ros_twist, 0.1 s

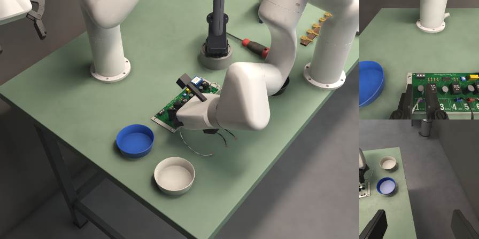R 342 -432 328, 57 42 -71, 65 -76 7, 89. L 290 -98 65, -50 -69 -53, -81 58 0, 18. Camera 1063 -24 897, -67 -6 -74, -7 100 -2

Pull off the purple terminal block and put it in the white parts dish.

right_twist: {linear: {x: 0.000, y: 0.000, z: 0.000}, angular: {x: 0.00, y: 0.00, z: 0.00}}
right_gripper: {position: 0.089}
left_twist: {linear: {x: -0.002, y: 0.002, z: -0.064}, angular: {x: 0.00, y: 0.00, z: 0.00}}
left_gripper: {position: 0.018}
